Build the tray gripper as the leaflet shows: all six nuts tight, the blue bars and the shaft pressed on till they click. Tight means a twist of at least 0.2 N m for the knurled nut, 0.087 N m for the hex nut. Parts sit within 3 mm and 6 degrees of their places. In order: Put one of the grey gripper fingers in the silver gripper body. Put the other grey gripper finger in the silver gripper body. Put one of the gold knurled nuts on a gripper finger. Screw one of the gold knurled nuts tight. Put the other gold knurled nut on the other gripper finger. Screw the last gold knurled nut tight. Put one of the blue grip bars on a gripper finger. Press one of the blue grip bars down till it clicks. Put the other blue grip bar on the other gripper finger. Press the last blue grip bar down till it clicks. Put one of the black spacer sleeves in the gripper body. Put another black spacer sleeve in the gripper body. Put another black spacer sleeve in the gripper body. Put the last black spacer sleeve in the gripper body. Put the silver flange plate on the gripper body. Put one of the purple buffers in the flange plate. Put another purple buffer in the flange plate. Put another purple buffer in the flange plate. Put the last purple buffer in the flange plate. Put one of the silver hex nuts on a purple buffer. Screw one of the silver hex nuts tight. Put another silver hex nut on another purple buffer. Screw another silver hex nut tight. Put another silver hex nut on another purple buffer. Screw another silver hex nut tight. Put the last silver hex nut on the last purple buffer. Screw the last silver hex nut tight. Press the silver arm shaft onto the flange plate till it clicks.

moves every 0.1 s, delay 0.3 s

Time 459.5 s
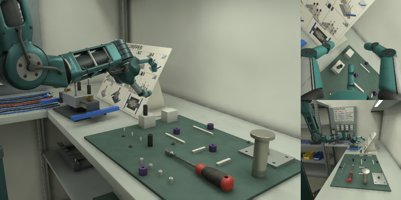C515 R496546494553547570581495442081t500445653i540523653m461523653e435518395

R504510497491507514500t500512500i489494500m511494500
R504513502490507514500t500513500i495497500m505497500
R503514504490507514500t500513500i495497500m505497500
R503513504491507514500t500513500
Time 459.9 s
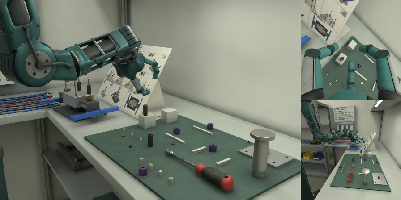C515 R497547490546566559577504436054t500458653i527516653m473516653e438518398

R502511503491508513500t500507497i488493495m512493495
R501509503491508513500t500502500i499499500m501499500
R500508502490509512500t500502500
R500507502490509512500t500501501m495503502
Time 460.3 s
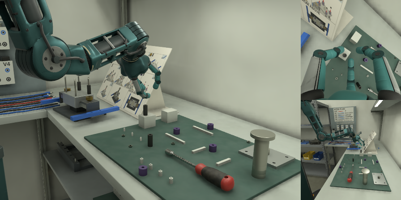C515 R499553491537582545568509427033t500473653i521512653m480512653e444516405

R500505502490509512500
R500503502491510512500
R499501501491510512500
R498500500490510511500
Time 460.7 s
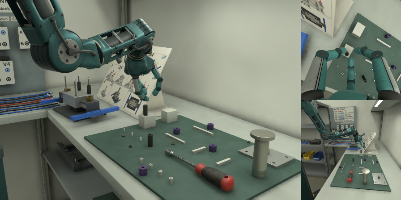C515 R499557491525592529556510418027t500477652i518511653m482510652e450512412

R497498501490511510500
R497497501490511510500
R497497501492509508500
R498497501495506506500
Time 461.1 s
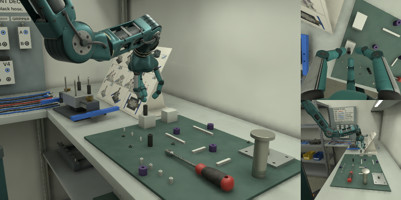C515 R498558491512598513543507410028t500477652i519511653m481511653e455508418

R498498500497503503500
hold
R500500500
hold
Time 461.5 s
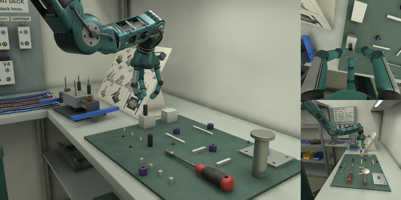C515 R496557491501600501530501405028t500477652i519511653m481511653e458504424

hold
R500510500
R500520500
R499527500
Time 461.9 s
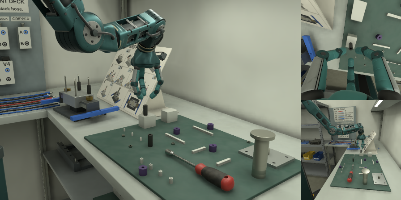C515 R496557491500600500529500404028t500477652i519511653m481511653e459504424

R500527501
R500522500
R500515500501500500500
R500508500
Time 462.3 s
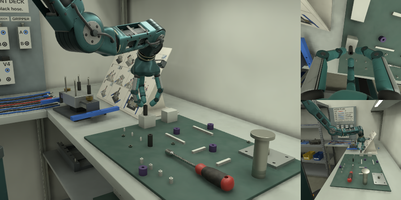C515 R496565491500600499529499404028t500477652i519511653m481511653e459504424

hold
hold
hold
Rt500504500i495497500m504497500
